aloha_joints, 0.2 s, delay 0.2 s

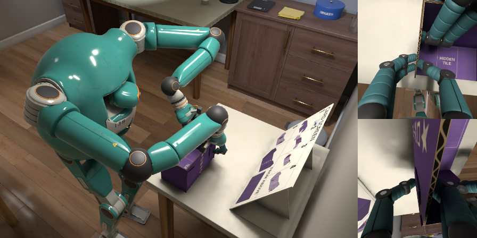R joints 87 24 -64 80 -97 81 78, 473 78 866, -7 25 -97, -99 12 11, 2, tips 0 -10 142, 12 8 143, -12 9 143. L joints 89 55 -87 140 -138 86 14, 399 108 878, 53 -4 -85, -9 -100 -1, 0, tips 0 6 143, 12 -7 145, -12 -9 145. Torso joints 457. Base. Camera 682 -652 1713, -32 66 -68, 90 44 0
[1.555, 0.962, -1.522, 2.440, -2.414, 1.503, 0.253, 0.00, 0.000, 0.006, 0.143, 0.012, -0.007, 0.145, -0.012, -0.009, 0.145, 1.523, 0.427, -1.123, 1.392, -1.694, 1.415, 1.359, 0.01, 0.000, -0.010, 0.142, 0.012, 0.008, 0.143, -0.012, 0.009, 0.143, 0.457, 0.000, 0.000, 0.000]

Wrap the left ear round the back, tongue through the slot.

[1.547, 0.957, -1.529, 2.428, -2.420, 1.492, 0.248, 0.00, 0.000, 0.007, 0.143, 0.012, -0.008, 0.145, -0.012, -0.010, 0.145, 1.524, 0.426, -1.120, 1.392, -1.689, 1.415, 1.360, 0.00, 0.000, -0.011, 0.143, 0.012, 0.009, 0.144, -0.012, 0.010, 0.144, 0.456, 0.000, 0.000, 0.000]
